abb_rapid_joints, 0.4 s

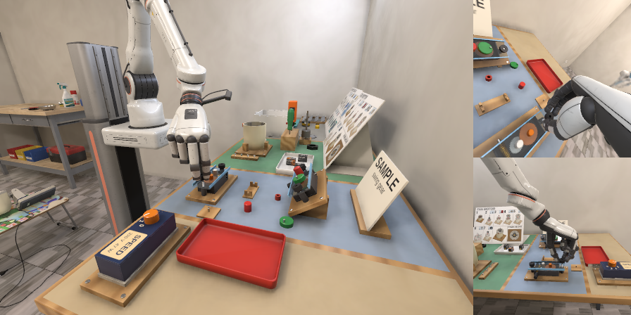R joints 27 15 130 -84 26 102, 486 -295 89, 0 0 -100, 40 -91 0, 15, tips 21 48 176, 34 83 178, 9 86 178, -14 61 80, -31 60 73. Torso joints 559. Base. Camera 775 -805 340, -31 89 -34, 95 32 -3
MoveAbsJ [27.2,14.6,129.8,-83.9,26.3,102.3], vmax, fine, tool0;
g_MoveTo 15.0;
Set_thumb [21.5,47.8,176.4];
Set_index [33.6,82.5,178.0];
Set_middle [9.0,85.7,177.5];
Set_ring [-14.0,60.8,79.9];
Set_little [-31.3,59.5,72.5];
Set_torso [559.1];
Set_base [0.0,0.0,0.0];

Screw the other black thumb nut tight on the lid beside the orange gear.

MoveAbsJ [27.2,16.7,130.0,-88.9,25.9,108.0], vmax, fine, tool0;
g_MoveTo 0.3;
Set_thumb [21.8,54.6,174.6];
Set_index [32.8,78.7,176.9];
Set_middle [8.9,82.9,176.4];
Set_ring [-14.1,61.0,79.4];
Set_little [-30.8,59.5,72.6];
